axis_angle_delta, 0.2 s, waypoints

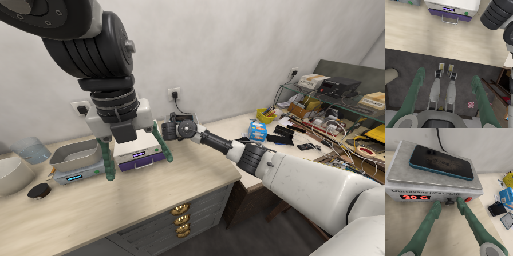R 780 -220 36, 60 -46 -65, -20 -88 44, 42. L 434 11 279, 0 0 -100, 0 -100 0, 124. Head -22 38. Camera 202 -32 548, 73 -30 -62, -37 -93 0

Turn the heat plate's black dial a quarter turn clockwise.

right position: 0.0 0.0 0.1; rotation: 0.65 -0.64 0.41 0.1; gripper: 1.3
left position: 0.0 0.0 0.0
